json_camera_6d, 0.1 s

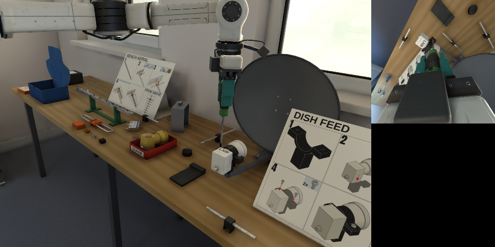R 107 -66 749, -2 92 39, -10 -39 92, 33. Base. Camera 526, 2 -92 -39
{"arm": {"position": [0.107, -0.066, 0.749], "rotation": [-0.995, 0.016, -0.098, -0.096, -0.391, 0.916], "gripper": 0.033}, "base": [0.000, 0.000, 0.000]}

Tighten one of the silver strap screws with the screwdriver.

{"arm": {"position": [0.108, -0.071, 0.747], "rotation": [-0.953, 0.090, -0.289, -0.301, -0.382, 0.874], "gripper": 0.000}, "base": [0.000, 0.000, 0.000]}
